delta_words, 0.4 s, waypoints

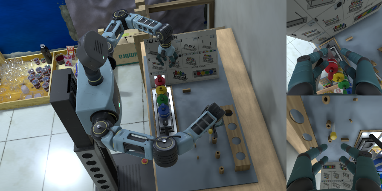R 130 1419 901, -4 93 37, -100 -1 -7, 31, tips 18 -24 131, 19 23 131, -19 24 131, -19 -24 131. L -54 1361 1271, 0 100 0, 90 0 -43, 29, tips 19 23 131, 19 -23 131, -19 -22 131, -19 23 131. Base. Camera 1601, -11 79 61, 99 14 0

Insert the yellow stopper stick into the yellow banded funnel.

R right 2 down 45 away 2 tipright 1i500500500m500500500r500500500 L right 0 open 1t500501500i500500500m500500500r500500500
